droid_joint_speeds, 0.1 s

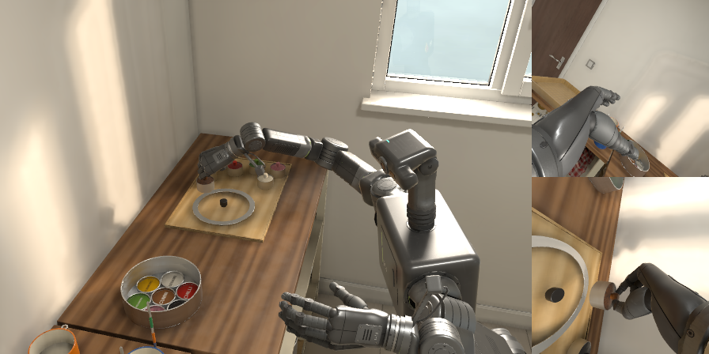R joints 82 71 -51 96 64 -63 -31, 601 -468 988, 42 -53 -74, 78 63 0, 3, tips 15 34 124, 16 59 125, 7 45 63, -10 43 56, -22 42 51. L joints 34 60 48 140 83 -76 94, 353 301 1218, 59 -80 -14, -79 -53 -29, 96, tips 15 12 123, 21 -106 124, 4 -106 125, -13 -107 122, -28 -104 102. Torso joints 181. Base. Camera 465 926 1858, -4 -84 -53, -100 4 1

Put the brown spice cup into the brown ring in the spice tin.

[0.02, -0.35, 0.00, 0.13, -0.09, -0.06, 0.11, 1.00, 0.000, 0.000, 0.000, 0.000, 0.000, 0.000, 0.000, 0.000, 0.000, 0.000, 0.000, 0.000, 0.000, 0.000, 0.000, 0.00, 0.00, 0.00, 0.00, 0.00, 0.00, 0.00, 0.00, 0.000, 0.000, 0.000, 0.000, 0.000, 0.000, 0.000, 0.000, 0.000, 0.000, 0.000, 0.000, 0.000, 0.000, 0.000, 0.000, 0.000, 0.000, 0.00]
